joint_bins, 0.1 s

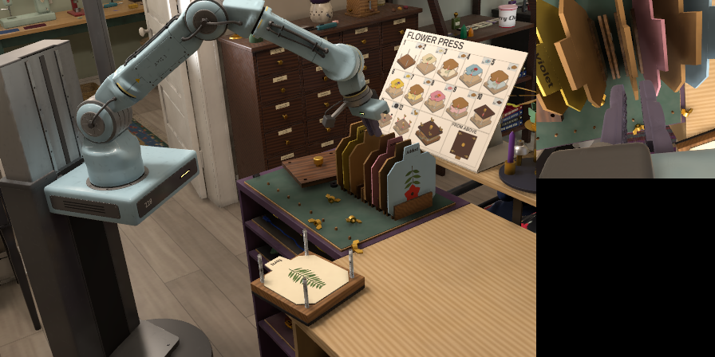R joints -9 48 12 75 -15 45 -51, 710 205 207, 28 21 -94, 82 -56 12, 13. Torso joints 569. Base. Camera 1143 -1207 788, -42 80 -42, 90 42 -10

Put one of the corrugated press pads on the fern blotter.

124 129 128 124 126 139 129 46 128 128 128 128
